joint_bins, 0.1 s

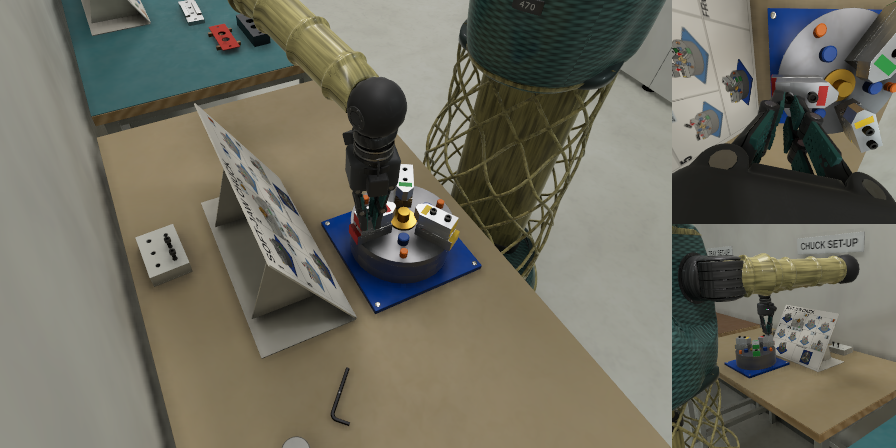R joints 90 35 79 109 86 79 -151, 680 -46 169, 0 1 -100, -71 70 0, 11. Torso joints 799. Base. Camera 1197 246 832, -53 -37 -76, -58 81 1

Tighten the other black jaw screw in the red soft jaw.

128 129 130 128 128 129 163 0 126 128 128 128
